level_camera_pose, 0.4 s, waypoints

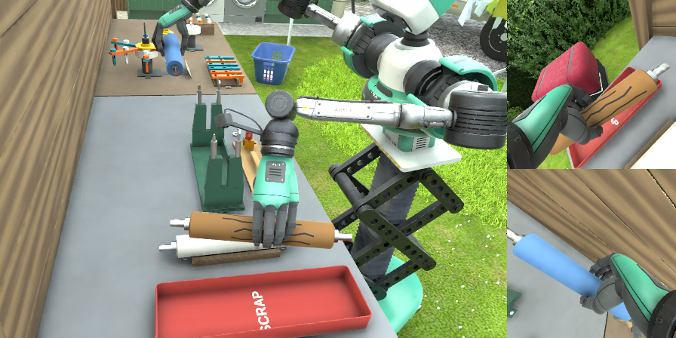R -219 392 1220, 0 100 0, -97 0 -23, 40, tips 15 17 124, 21 72 125, 4 73 125, -13 73 122, -27 71 109. L 54 491 550, 0 100 1, 5 -1 100, 41, tips 16 -19 124, 21 -75 125, 4 -75 125, -12 -75 122, -27 -72 109. Base. Camera 664, 5 55 83, 100 -8 0
R445598555500600500403500477040t500500500i500500500m500500500r500500500l500500500 L514623387500600501505499600041t500500500i500500500m500500500r500500500l500500500 B500500500

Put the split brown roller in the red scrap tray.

R446597555500600500403500477026t501533490i500483495m500491497r500496499l500499500 L517639376500600500483500599027t498465488i500520495m500510497r501505499l500502500
